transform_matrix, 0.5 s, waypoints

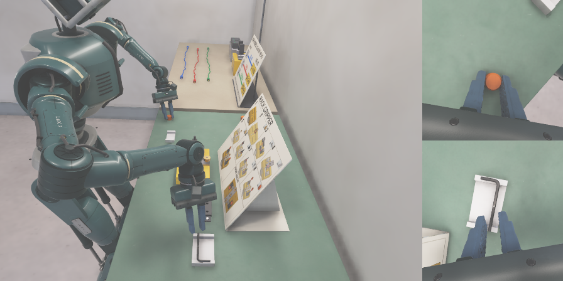R 429 -377 73, 12 -31 -94, -92 -40 1, 18. L 272 362 17, 21 -35 -91, -86 -51 0, 22. Base. Camera 435 -957 705, 3 85 -53, 100 -1 5
right matrix: 0.381 -0.916 0.124 0.429 -0.863 -0.401 -0.309 -0.377 0.333 0.011 -0.943 0.073; gripper: 0.018
left matrix: 0.468 -0.858 0.213 0.272 -0.781 -0.514 -0.354 0.362 0.413 -0.001 -0.911 0.017; gripper: 0.022
base: 0.000 0.000 0.000

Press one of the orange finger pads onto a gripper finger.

right matrix: 0.793 -0.545 0.273 0.417 -0.528 -0.838 -0.139 -0.360 0.304 -0.034 -0.952 0.123
left matrix: 0.468 -0.858 0.213 0.272 -0.781 -0.514 -0.353 0.362 0.413 -0.001 -0.911 0.017; gripper: 0.000
